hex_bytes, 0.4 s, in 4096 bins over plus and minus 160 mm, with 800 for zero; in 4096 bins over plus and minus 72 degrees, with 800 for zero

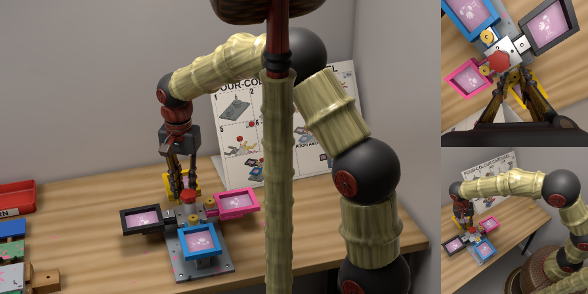R -135 954 1293, 1 100 0, -95 1 30, 23. Camera 1059, -3 54 84, 100 5 0

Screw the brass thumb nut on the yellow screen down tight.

8067FD7FA80A80099BB6F
